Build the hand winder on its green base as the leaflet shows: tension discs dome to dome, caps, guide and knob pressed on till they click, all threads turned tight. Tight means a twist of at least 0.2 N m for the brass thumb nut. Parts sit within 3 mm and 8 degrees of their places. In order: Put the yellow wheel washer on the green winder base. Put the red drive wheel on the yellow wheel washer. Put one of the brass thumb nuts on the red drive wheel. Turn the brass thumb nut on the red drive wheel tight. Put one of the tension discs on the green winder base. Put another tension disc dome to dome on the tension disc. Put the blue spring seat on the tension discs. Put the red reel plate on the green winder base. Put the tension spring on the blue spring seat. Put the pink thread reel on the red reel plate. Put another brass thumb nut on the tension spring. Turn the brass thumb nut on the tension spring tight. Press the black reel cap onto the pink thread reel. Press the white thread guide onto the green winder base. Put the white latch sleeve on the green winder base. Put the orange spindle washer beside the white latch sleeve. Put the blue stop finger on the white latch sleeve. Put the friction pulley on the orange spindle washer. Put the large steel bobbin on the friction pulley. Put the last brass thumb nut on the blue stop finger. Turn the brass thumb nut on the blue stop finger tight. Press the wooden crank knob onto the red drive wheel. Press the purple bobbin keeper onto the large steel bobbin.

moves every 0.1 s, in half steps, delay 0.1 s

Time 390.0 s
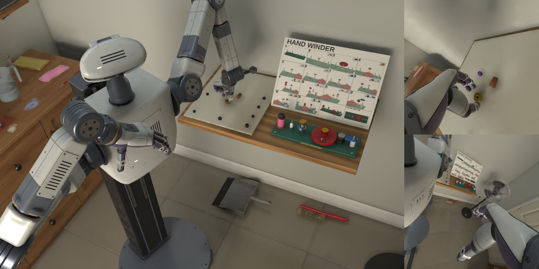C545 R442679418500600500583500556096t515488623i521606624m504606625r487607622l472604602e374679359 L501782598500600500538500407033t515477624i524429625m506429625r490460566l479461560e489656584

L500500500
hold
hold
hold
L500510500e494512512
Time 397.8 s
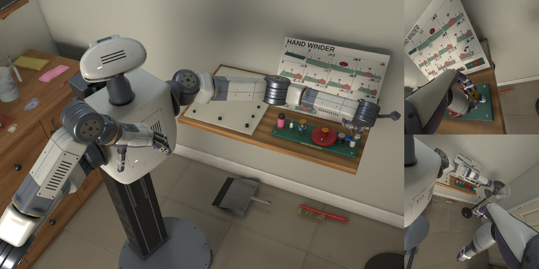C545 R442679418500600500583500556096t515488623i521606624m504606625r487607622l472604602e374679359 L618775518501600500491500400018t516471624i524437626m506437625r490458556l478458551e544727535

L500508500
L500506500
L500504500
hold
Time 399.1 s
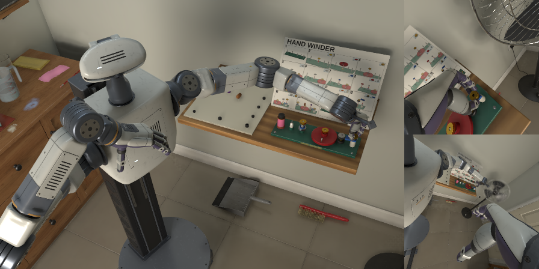C545 R442679418500600500583500556096t515488623i521606624m504606625r487607622l472604602e374679359 L618776518500600501419501441018t516471624i524438626m506438625r490458556l478458551e537723557

L500502500499612502500
L500502500497606501500
L500502500497594501500
L500502500498584499500
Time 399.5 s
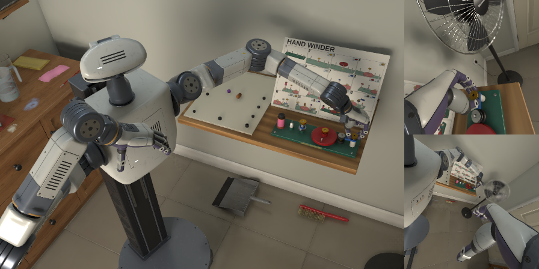C545 R442679418500600500583500556096t515488623i521606624m504606625r487607622l472604602e374679359 L618776518499600501402499519018t516470624i524438626m506438625r490458556l478458551e530711572

L500502500498578499500t499487496r500499500
L500502500500574500500
L502502501500574500500
L502502501500574500500
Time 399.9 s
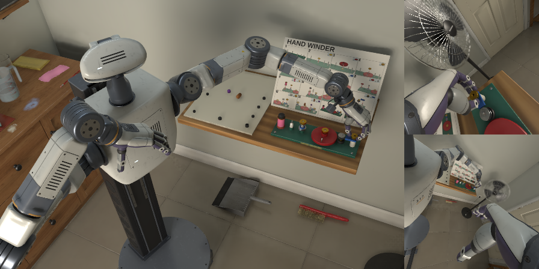C545 R442679418500600500583500556096t515488623i521606624m504606625r487607622l472604602e374679359 L618776518500600501424499565018t516471624i524438626m506438625r490457556l478458551e530712571

L502500501498578499500
L502502501500586500500
L501502503500592500500t499489497i499506498m500505498
L500502500500576500500t499495499i499503499m500502499
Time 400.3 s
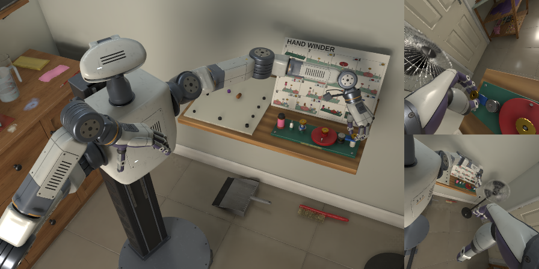C545 R442679418500600500583500556096t515488623i521606624m504606625r487607622l472604602e374679359 L618776518501600500463500593018t516471624i524438626m506438625r490457556l478458551e533718565

L500502500500548500500t500501500i500499500m500499500
L500502500502522501500t500503500i500497500m500497500
Lt500504500i500495500m500495500
Lt499506500i500493500m500493500r500502503l500501503
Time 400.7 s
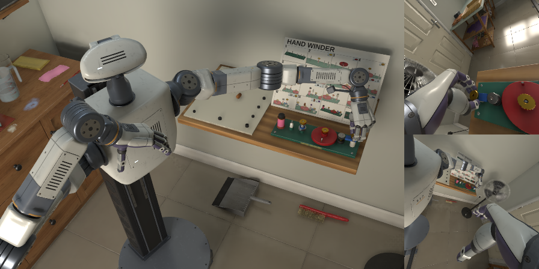C545 R442679418500600500583500556096t515488623i521606624m504606625r487607622l472604602e374679359 L618776518501600500492500600023t516473624i524435626m506435625r490457556l478458551e540723552

Lt499504500i500495500m500495500r500501503
Lt499501500r500502506l501502506
L499498502500494500500r500500504l500501504
L499498502500480500500r500501503l500500502e486490536
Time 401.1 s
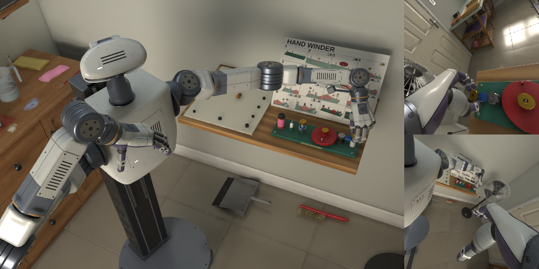C545 R442679418500600500583500556096t515488623i521606624m504606625r487607622l472604602e374679359 L618776518500600500492500600032t515477624i524430626m506430625r490459561l478460555e540723551

L499498502500466500500i500501500r500500502l500500502
L497500501500454500500r500500502
L497500501500446500500r500500502
L500498500498432499500r500500502l501500502
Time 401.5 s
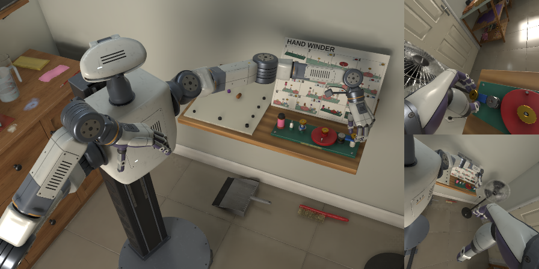C545 R442679418500600500583500556096t515488623i521606624m504606625r487607622l472604602e374679359 L618776519500600501468499595031t515477624i524430626m506430625r490459564l478461558e536720560

L501500498498422499500
L498500499498420499500r500501501
L498500499498422499500r500501501
L498500499500424500500
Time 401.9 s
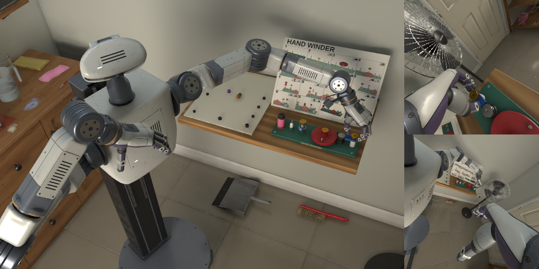C545 R442679418500600500583500556096t515488623i521606624m504606625r487607622l472604602e374679359 L618776519500600501426500567031t515477624i524431626m506430625r490459566l479461560e530712571

L501500498500424500500
L501500498500424500500
L503500499498422499500
L503500499498412499500
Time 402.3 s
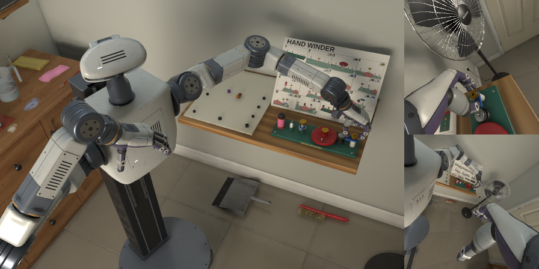C545 R442679418500600500583500556096t515488623i521606624m504606625r487607622l472604602e374679359 L618776519500600501402500522031t515477624i524431626m506430625r490460566l479461560e529710573

L502500501500398500500
L502498501501388498500
L502500501500386500500e540560421
L501500498500384500500
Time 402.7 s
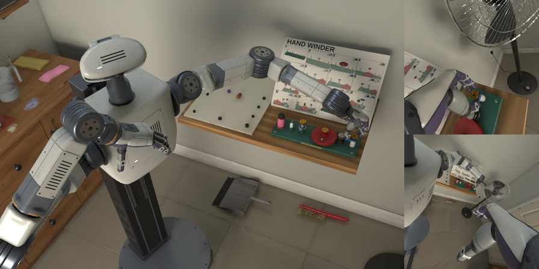C545 R442679418500600500583500556096t515488623i521606624m504606625r487607622l472604602e374679359 L618776519501600499410500455031t515477624i524431626m506430625r490460566l479461560e533717566

L500500500502384501500
L498502499501384503500
L498502499501384503500t500499500i500502500m500501500
L497502496501394503500t500495500i500506500m500505500
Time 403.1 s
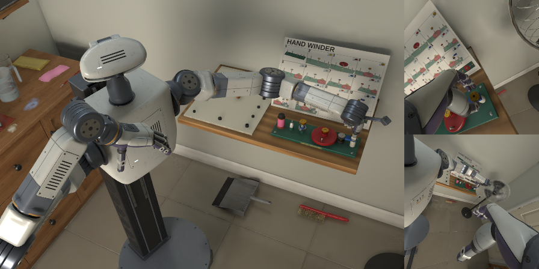C545 R442679418500600500583500556096t515488623i521606624m504606625r487607622l472604602e374679359 L619776519501600499468500405031t515477624i524431626m506430625r490460566l479461560e541727546

L497502496501410503500
L496502498501446503500t500495500i500506500m500505500
L496502500501484503500t500501500i500506500m500505500
L499502502500528500500t500501500i500502500m500505500e494506544
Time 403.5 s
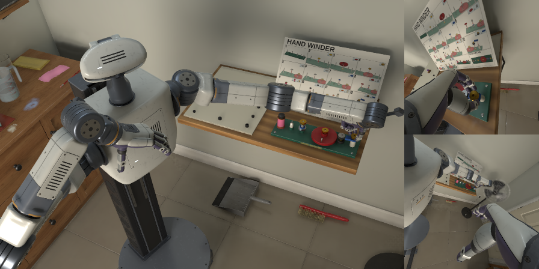C545 R442679418500600500583500556096t515488623i521606624m504606625r487607622l472604602e374679359 L618776518500600500518500402021t515472624i524437626m506435625r490460566l479461560e545727524

L499502502500564500500m500506500
L498502499500590500500t500497499i499504499m500501499
L498500499500604500500t500491498i499506498m500502498r500500498l500500499
L501500498500612500500t500488497i499508498m500503498r500500497l500500497
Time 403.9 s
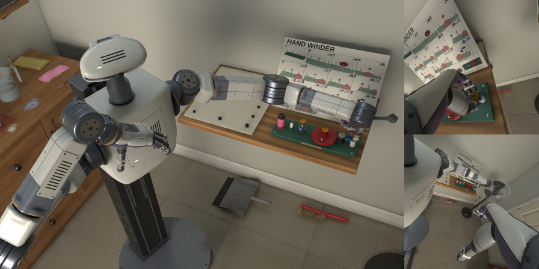C545 R442679418500600500583500556096t515488623i521606624m504606625r487607622l472604602e374679359 L618776519501600500474501403020t516474624i524438626m506438625r490460566l479461560e543728537

L498500499499616502500t500488497m500504498e463454618
L498498499499616502500t501487497i498508497m500505498r500500497l501500497
L498498499499614502500t501486497i498509497m500506498r500500497l501499498
L498500499497612501500i498510497l501499498
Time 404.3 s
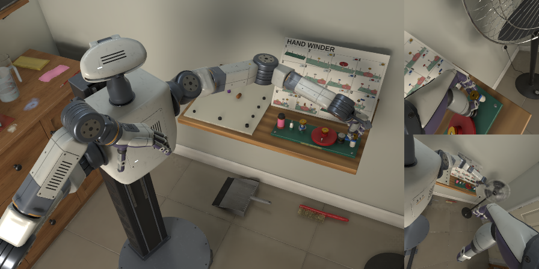C545 R442679418500600500583500556096t515488623i521606624m504606625r487607622l472604602e374679359 L618776519500600501414500449018t516471624i525438626m506438625r490460562l479460556e536721560

L498498499497608501500i498511497r500500497l500500498
L498500499497600501500l500500498
L498500499498590499500
L497500501498580499500t501489497i497512496m499508497r500499498l500499498
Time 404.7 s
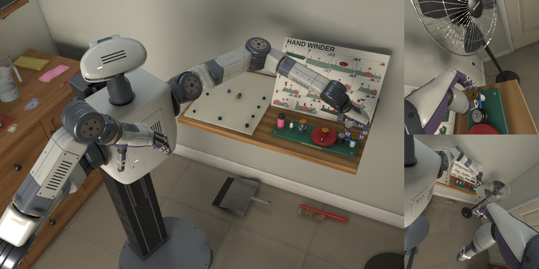C545 R442679418500600500583500556096t515488623i521606624m504606625r487607622l472604602e374679359 L618776518499600501402499518018t515470624i525438626m506437626r490460559l479460554e530711572

L499500502498576499500
L499500502499574502500
L499500502499574502500r499499498l500499499
L499500502499574502500
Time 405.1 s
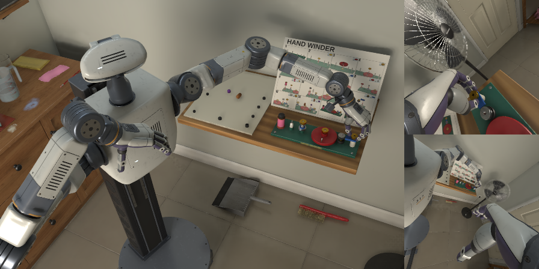C545 R442679418500600500583500556096t515488623i521606624m504606625r487607622l472604602e374679359 L618776518500600501424499565017t515470624i524438626m505437626r490459558l479459552e529711572

L499498502500580500500
L501500503500590500500r500498499
L499500502499586502500t501493498i499507498m500504498r500499500
L499500502499562502500t500499500i500501500m500501500r500501500
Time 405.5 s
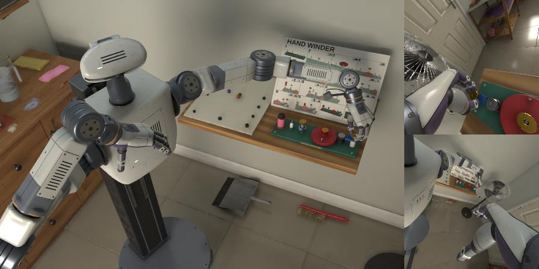C545 R442679418500600500583500556096t515488623i521606624m504606625r487607622l472604602e374679359 L618776518501600501470500595018t515471624i524438626m505438625r490458556l478458551e534719564

L497500501499534502500t499501500i500498500m500498500r500501500
Lt499503500i500496500m500496500
Lt499506500i500491500m500492500r500500502l500501501
Li499492499m501493500r500501504l500500503
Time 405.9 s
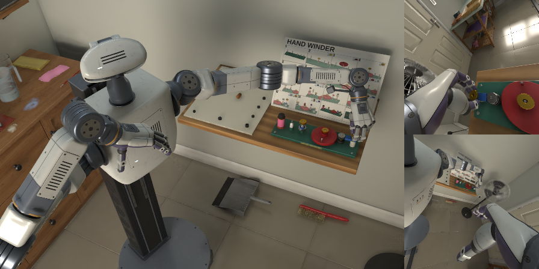C545 R442679418500600500583500556096t515488623i521606624m504606625r487607622l472604602e374679359 L618776519501600500491500600024t515473624i524434626m505435626r490459556l478458551e539723552

Lt500502500i499496499l500501504
L501500498500502500500i500500499m501499500r500501506
Li500502500m500501500l501503504
L500500500500488500500r500500504l501502503
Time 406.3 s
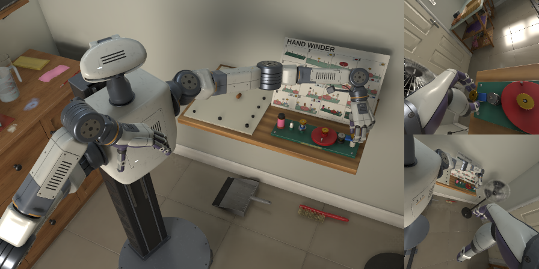C545 R442679418500600500583500556096t515488623i521606624m504606625r487607622l472604602e374679359 L618776518501600500492500600032t514477624i524429625m506429626r490460562l478459555e540723552

L501500503500456500500r500500502l501501503e471482566
L501500503500428500500r500500502
L497498501500418500500
L497498496498416499500l500500501
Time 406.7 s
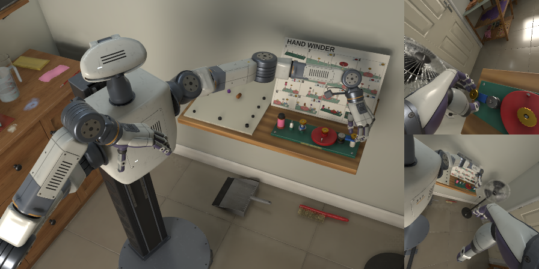C545 R442679418500600500583500556096t515488623i521606624m504606625r487607622l472604602e374679359 L618776519500600501461499592031t514476624i524430626m506430626r490460565l479461559e535720562

L499498497498418499500
L499500497498424499500
L501500498498426499500
L500500500498428499500
